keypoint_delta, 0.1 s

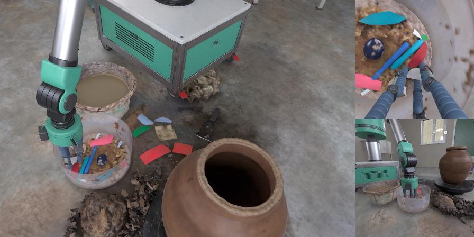R -285 826 511, -5 100 -4, -14 -4 -99, 31. Camera 855, 7 74 66, 100 -10 0

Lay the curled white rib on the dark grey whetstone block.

R501472500500501495502501507
